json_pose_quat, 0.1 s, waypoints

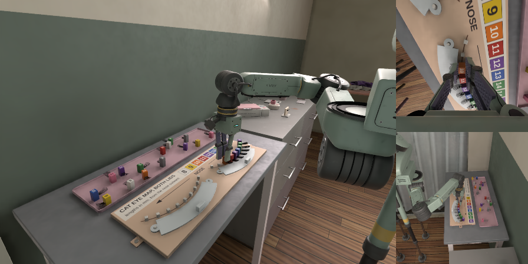R 564 -63 39, 0 0 -100, 96 -27 0, 14. Base. Camera 243 509 391, 56 -74 -38, -79 -61 1
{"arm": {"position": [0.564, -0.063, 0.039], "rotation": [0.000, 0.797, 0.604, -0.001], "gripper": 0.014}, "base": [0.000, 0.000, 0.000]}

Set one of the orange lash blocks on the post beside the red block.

{"arm": {"position": [0.564, -0.063, 0.037], "rotation": [-0.001, 0.800, 0.601, 0.002], "gripper": 0.009}}
